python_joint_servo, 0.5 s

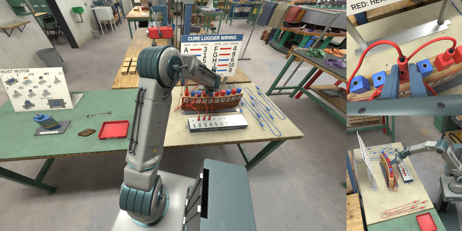R joints 89 32 -29 99 84 29 -90, -119 -644 198, 2 -74 -68, -100 -3 1, 14. Torso joints 530. Base. Head -77 47. Camera -59 75 681, 15 -67 -73, -97 -22 0
arm.servo_j([1.559, 0.554, -0.506, 1.731, 1.468, 0.508, -1.575])
arm.gripper.move(0.014)
torso.move(0.530)
base.move(0.000, 0.000, 0.000)
head.move(-1.344, 0.821)

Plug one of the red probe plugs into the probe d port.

arm.servo_j([1.552, 0.574, -0.515, 1.722, 1.419, 0.526, -1.525])
arm.gripper.move(0.000)
torso.move(0.529)
base.move(0.000, 0.000, 0.001)
